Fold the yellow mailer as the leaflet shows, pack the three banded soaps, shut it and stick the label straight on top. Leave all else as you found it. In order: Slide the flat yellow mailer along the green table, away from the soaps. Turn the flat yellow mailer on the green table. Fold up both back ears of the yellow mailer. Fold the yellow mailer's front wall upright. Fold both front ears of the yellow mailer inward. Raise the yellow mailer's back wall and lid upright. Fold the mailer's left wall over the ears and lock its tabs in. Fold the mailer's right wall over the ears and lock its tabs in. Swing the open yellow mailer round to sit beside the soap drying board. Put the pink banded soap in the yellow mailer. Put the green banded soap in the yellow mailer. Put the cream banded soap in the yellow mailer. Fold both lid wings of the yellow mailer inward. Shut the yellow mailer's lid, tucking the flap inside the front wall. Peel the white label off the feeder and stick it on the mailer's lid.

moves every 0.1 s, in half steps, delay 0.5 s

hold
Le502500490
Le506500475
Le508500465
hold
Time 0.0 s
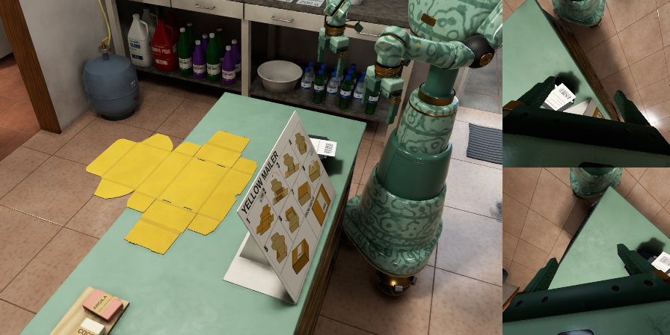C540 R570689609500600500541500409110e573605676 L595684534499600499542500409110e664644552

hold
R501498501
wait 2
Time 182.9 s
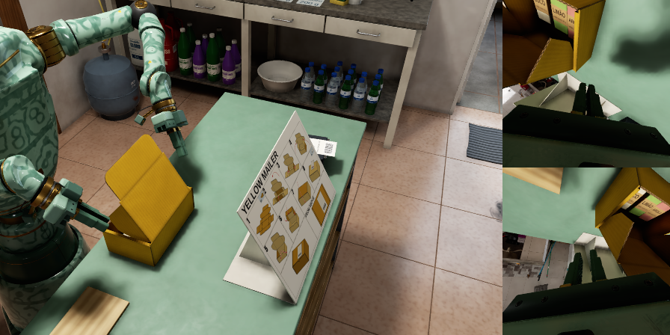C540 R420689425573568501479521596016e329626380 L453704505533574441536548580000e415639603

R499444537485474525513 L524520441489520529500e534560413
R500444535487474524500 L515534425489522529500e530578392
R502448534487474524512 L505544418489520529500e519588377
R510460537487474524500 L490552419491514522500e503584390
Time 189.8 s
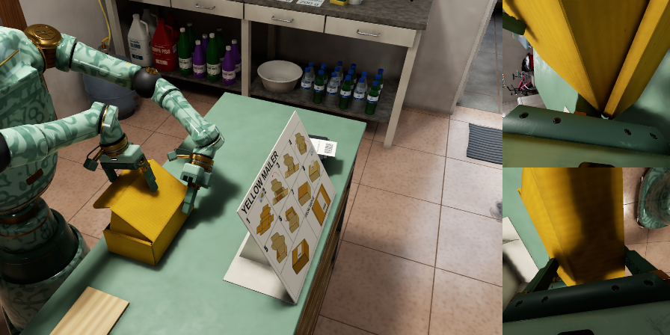C540 R426709474525596491410527534110e373636422 L456725468473564429524577560000e422675559

hold
R494486503501498504500
R487472504503498509500
R480456505504498510500
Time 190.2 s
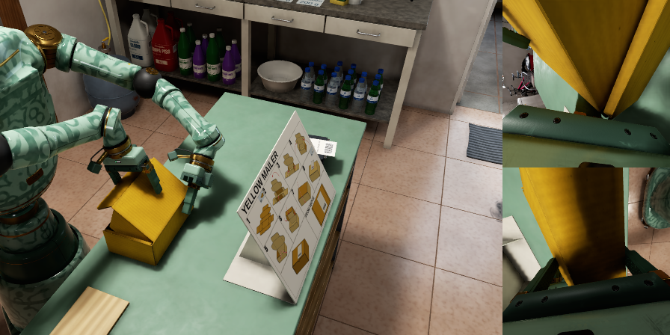C540 R427709473527596490410528534110e373637422 L456725469472564429524577560000e422675559

R480448505504500510500
R483440505
R487440504500500503500
R494462503
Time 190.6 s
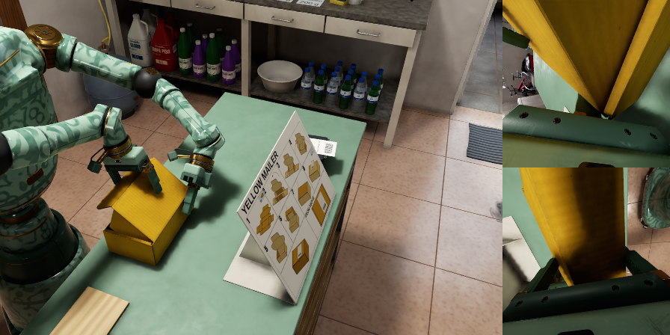C540 R427708473525596491410527534110e373636422 L456725469472564429524577560000e422675559

R499486501
hold
hold
R484476504500498503490 L498500504500494500500
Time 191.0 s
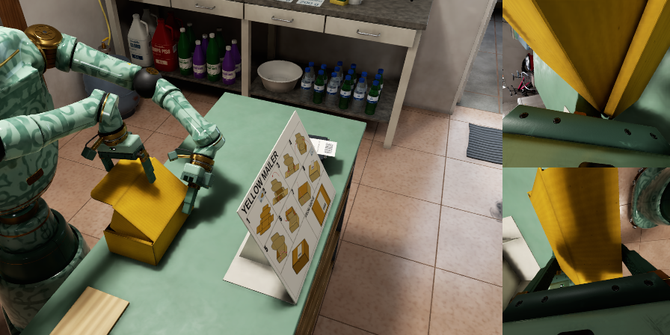C540 R423698474519598493408520534110e371630421 L456725469472564429524577560000e422675559

R470456509503498509460 L498502507500490500500
R450462517508498520460 L496502507
R437484521510498531460
R434500521512500536460 L500500500
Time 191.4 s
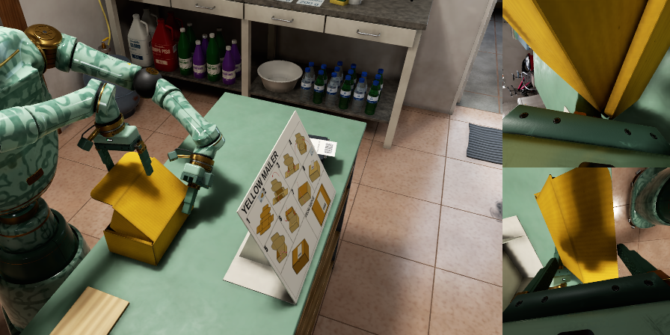C540 R423693475519598493408520534110e370627421 L456725469472564429524577560000e422675559

R441508519512500536464
R459518514512500536500
R477524508512500533500
R496530501508500523500
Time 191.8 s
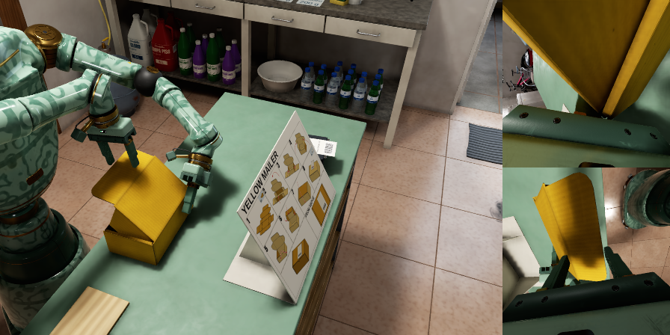C540 R417687477512599496406513533066e369623421 L456725470475564428521577561000e422676562

R507530496502500511500
R513520496
R513510496
R509512497
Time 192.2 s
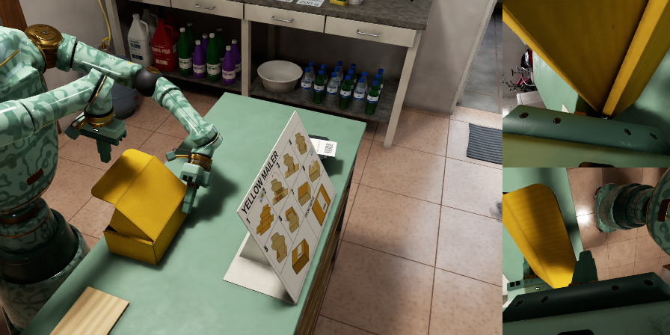C540 R406688481487599505406487532000e370625421 L456726470475564428521577561000e422676562

R501520499
R500528500499500496500
R504534499497500491500
R509538497498500489500
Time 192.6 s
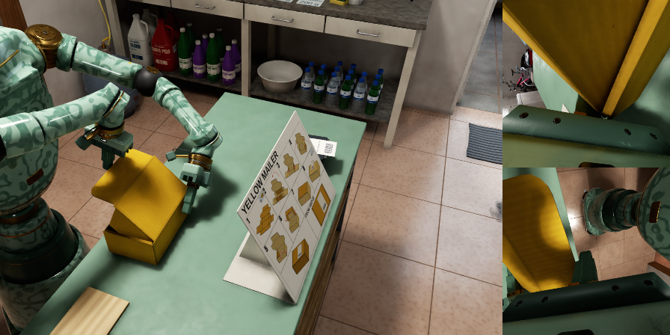C540 R407694480476597508409475532000e372631422 L456726470475564428521577561000e422676562

R514540495496500487500
R520540492495500483500
R524538491494500479500
R531532490491500473500
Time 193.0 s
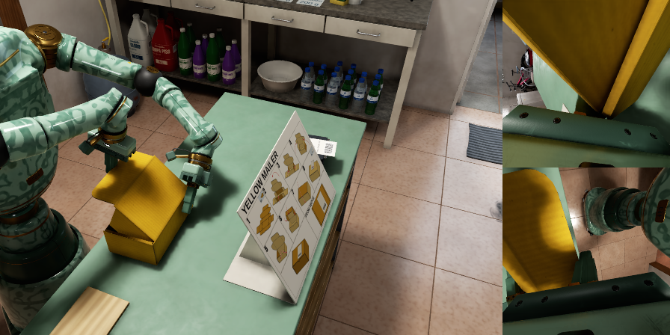C540 R408698480477597508408476532000e373633423 L456726470475564428521577561000e422676562

R537526487488500470500
R540518487490500469500
R541510486490500469500
R543504484491500470500
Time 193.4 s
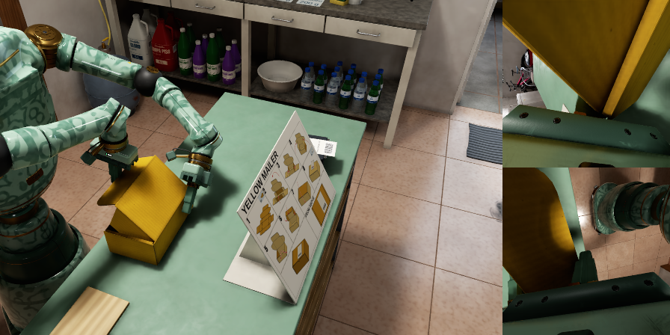C540 R410707479487599505406486532000e373638422 L456726470475564428521577561000e422676562

R541500486491500470500
R537498487491500473500e500490503
R531496490492500477500
R519496493
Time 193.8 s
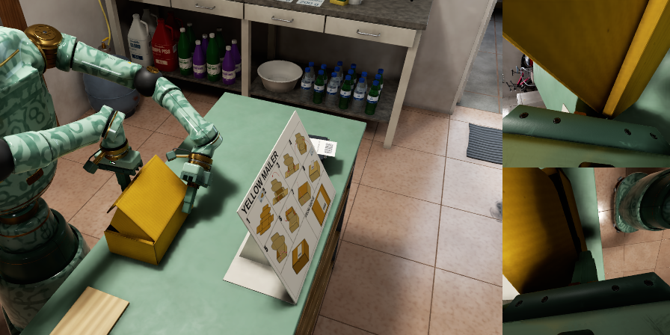C540 R418713476507600497406508533000e373639421 L456726470475564428521577561000e422676562

R506498497499500496500
hold
hold
R483506505503498509500
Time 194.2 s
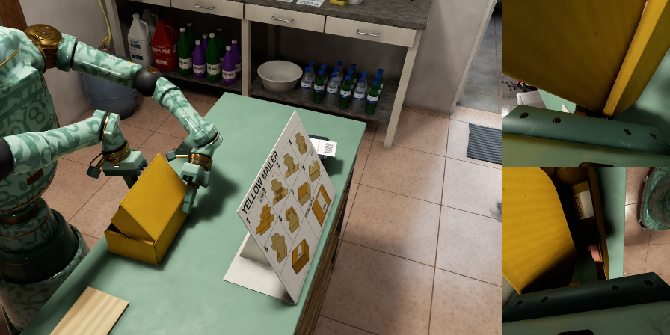C540 R426713473528596490410529531000e373639421 L456726470475564428521577561000e422676562

R466510513507496519500
R451508518508496526500
R444498520509498527500
R443484518506500524500
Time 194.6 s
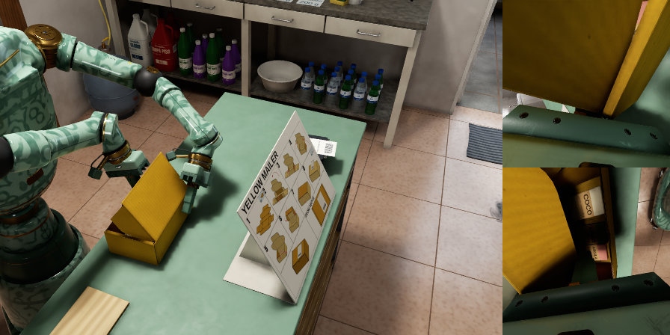C540 R429713472533594488412535531000e373638422 L456726470475564428521577561000e422676562

R449468515505500520500
R456448514505500517500
R463432513505500511500
R471422510500500503500
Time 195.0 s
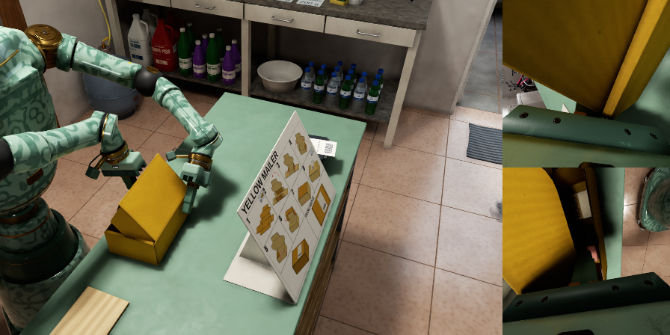C540 R423714475523597492408524530000e373639421 L456726470475564428521577561000e422676562

R483416505499500496530
R497426500497500491500
R511442495495500489540
R531464490495500489540
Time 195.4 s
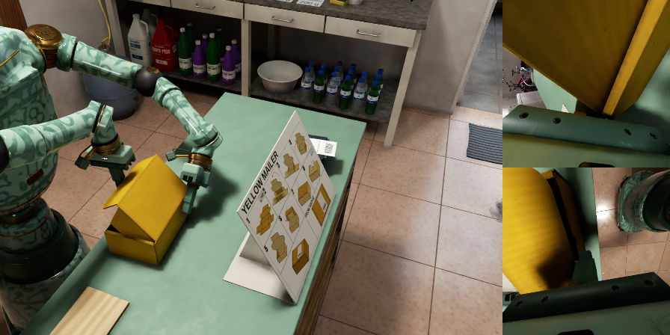C540 R413708478509600497405510531000e372634420 L456726470475564428521577561000e422676562

R548482487496500487540
R563498482496500490539
R564508481497500494500
R541506486499500496500
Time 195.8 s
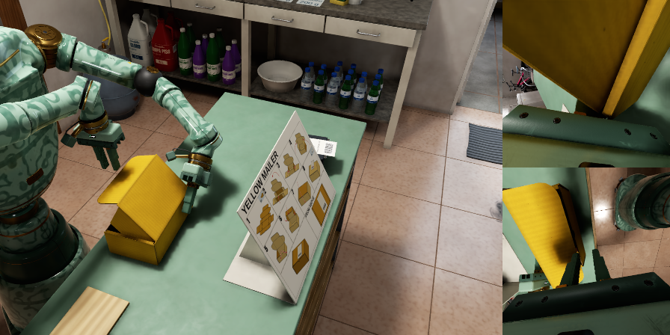C540 R409692479511599497406512531030e368623419 L456726470475564428521577561000e422676562

R514502495
hold
hold
hold
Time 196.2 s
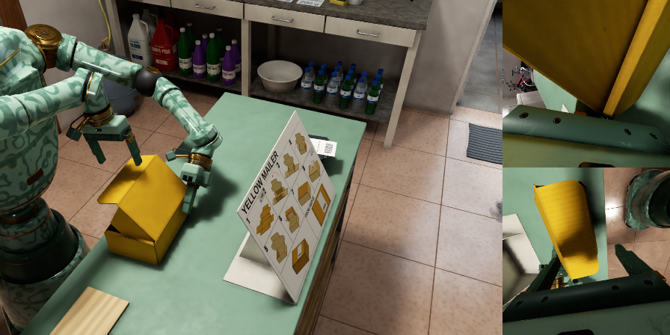C540 R419687476519598493407520530110e369621421 L456726470475564428521577561000e422676562

hold
R523504495500500500494 L496498504500498500500
R543512490 L494498508500496500500
R537520493 L497500506500496500500
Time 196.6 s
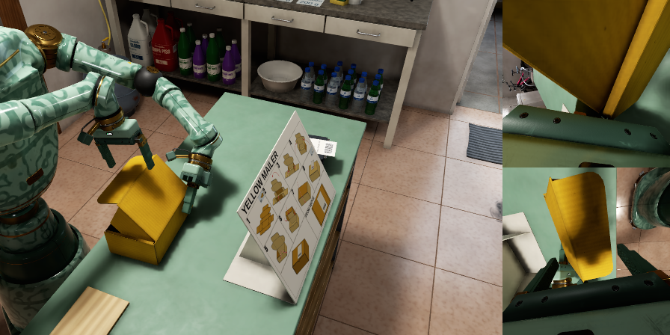C540 R424688474521598493407522530110e370624421 L456726470475564428521577561000e422676562

R516524496500500500496
R500530500500500497500
R493538501500500494500 L499498501
R497540500499500496497
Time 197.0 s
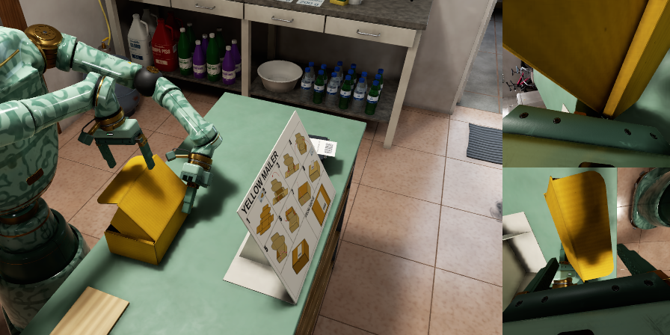C540 R426688474521597493407522530103e370624422 L455725470476564427521577561000e422676563

R504536499499500496494
R511526498497500494500
R514518495497498494497
R519508493497500494500
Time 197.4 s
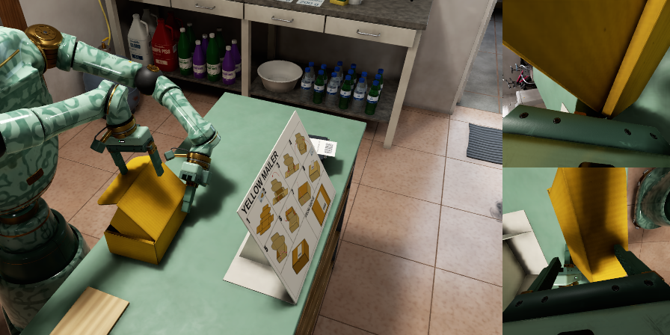C540 R431694473521598493407522530100e372629423 L455726470477564427520577561000e422676564

R519504493499500496497
R519500493
R519498493500500497500
hold
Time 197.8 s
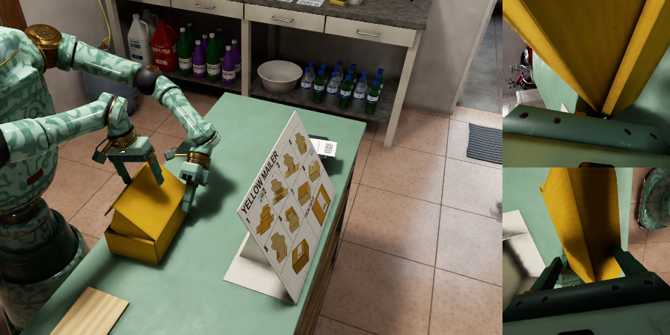C540 R431701473524597492408525530094e373634423 L455726471477564427520577561000e422676565

R504498499
hold
hold
R491512503500498500483
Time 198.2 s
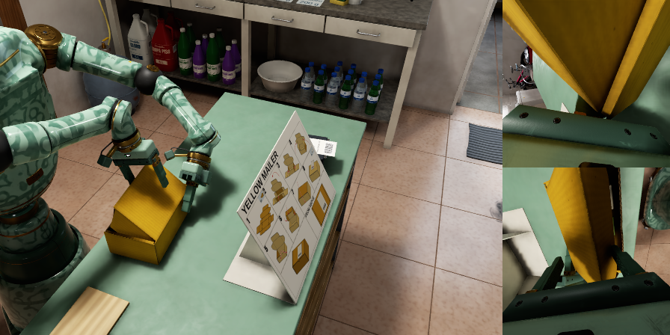C540 R435702471526596491408527529089e373635424 L455726471477564427520577561000e422676564

R481526504501496501477
R479534504501496504500
R481536504 L501496504
R479532506 L519478520500498500500
R474524508500500500516 L540458542500496500500
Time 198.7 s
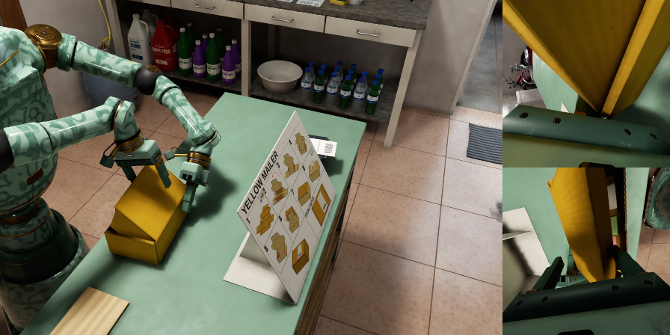C540 R436702471527596491409528529089e373636424 L455726471477564427520577561000e422676564

R471514508500500500500 L542446556500496500500
R474506508499500499500 L536442562
R480518505 L532440563
R484538504 L529444557
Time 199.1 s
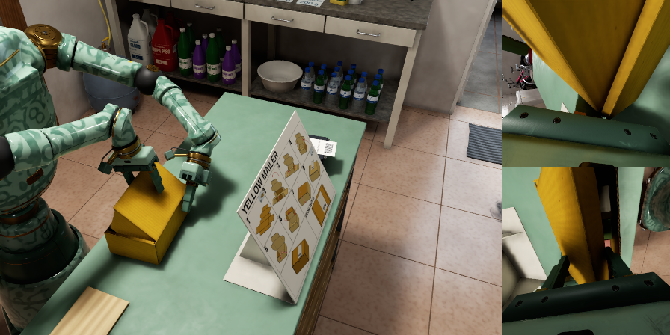C540 R433709472524597493407526527066e373639423 L455725471477564427520577561000e422676565

R489548502501500501500 L519466535
R493552501 L508488512
R497554500
R507502499
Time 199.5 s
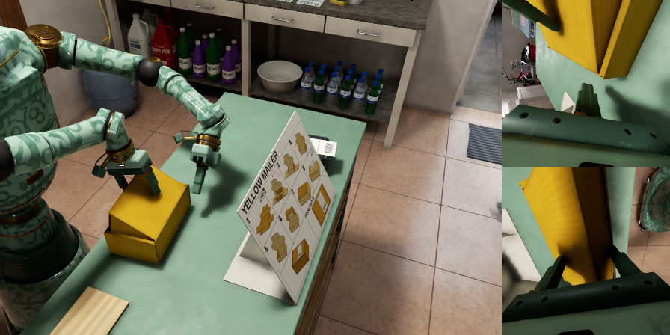C540 R428712473526596492408527527083e373639421 L463715481479564426518577562000e423671571

L506504497
R510500499499500493500
R497502500
hold
